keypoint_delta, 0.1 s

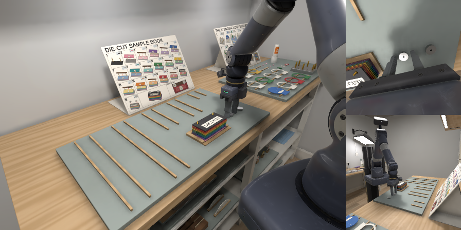R 222 398 706, 0 100 0, 72 0 70, 40. Base. Camera 428, -1 50 87, 100 2 0

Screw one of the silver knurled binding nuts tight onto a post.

R500500501516499515483499483 B500500500
